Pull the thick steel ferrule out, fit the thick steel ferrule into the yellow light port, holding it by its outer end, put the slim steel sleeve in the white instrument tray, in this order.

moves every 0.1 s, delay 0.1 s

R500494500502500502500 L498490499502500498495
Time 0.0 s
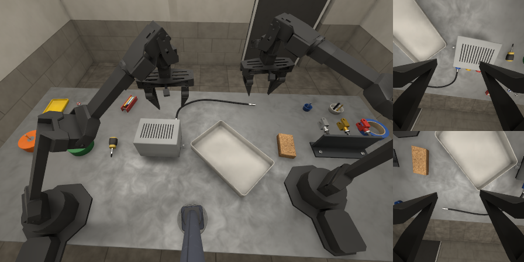C554 R552599359501600499400501492066 L480597342498600499400498493066

L497494504501501495500
L494501513500502492489
L491512526499505486500
R501494499501500501500 L486525540498506480491
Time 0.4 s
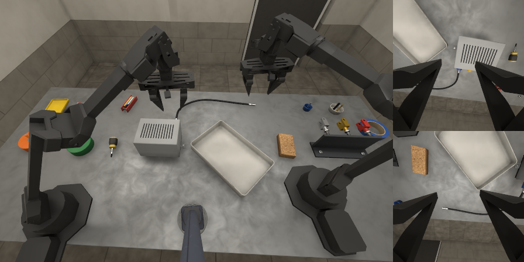C554 R552599360501600499400501492066 L480601344502600497400502497052

L484542550497506477500
L484556554495506477495
L485559552495506478500
L487554547495506478500
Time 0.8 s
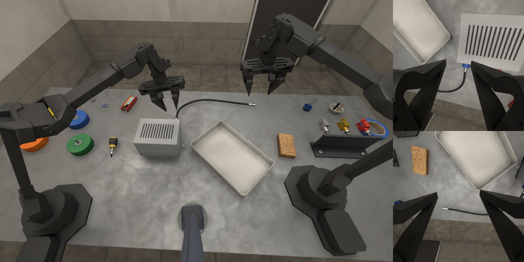C554 R552599359501600499400501492066 L476620360523597489403523505038

L490552542495505480500
L492553538495505482500
L495543533497504485500
L498529528499503488500
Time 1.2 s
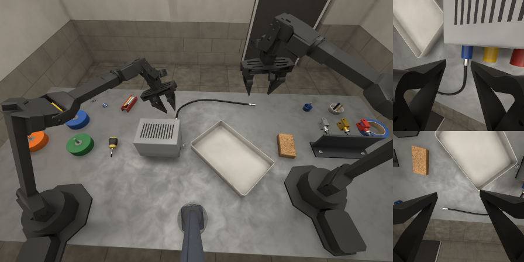C554 R552599359501600499400501492066 L473637373539590482409541509038

L501514520501501491500
hold
hold
hold
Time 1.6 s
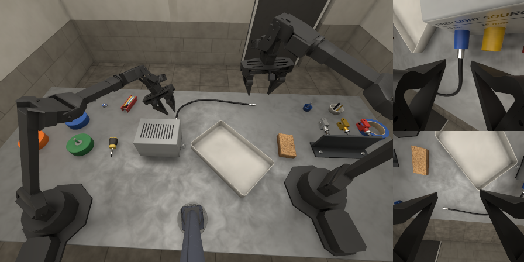C554 R552599359501600499400501492066 L473643377544588481412547510038

hold
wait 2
L509501504
L514511503502500498497
L518521499501500499500
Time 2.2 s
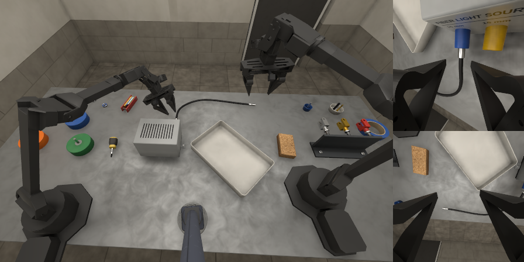C554 R552599359501600499400501492066 L473646377545587481412547509036

L519523493500501499496
L518519490
L514513489
L510506492501500499500
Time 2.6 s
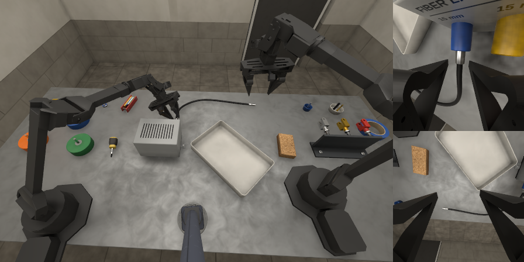C554 R552599359501600499400501492066 L477654375544587480412546509032

L507500495
hold
L503495499501500499492
L503494499
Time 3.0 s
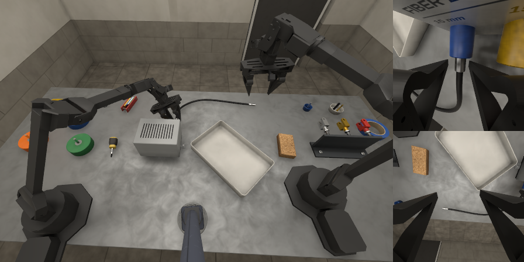C554 R552599359501600499400501492066 L478656374544588480412546509031

hold
hold
L503493499501500499476
hold
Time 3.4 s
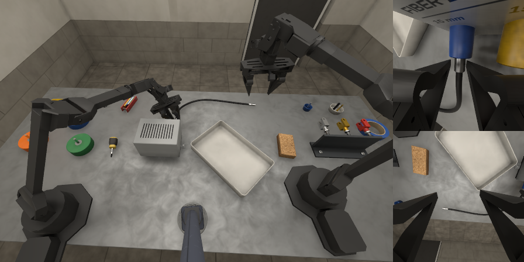C554 R552599359501600499400501492066 L478656374544588480412546509016

hold
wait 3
L500489512502498498500
L497486524503497498500
L496485532504496498500
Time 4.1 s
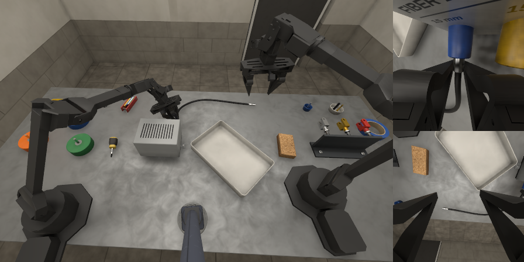C554 R552599359501600499400501492066 L478656374544588480412546508013

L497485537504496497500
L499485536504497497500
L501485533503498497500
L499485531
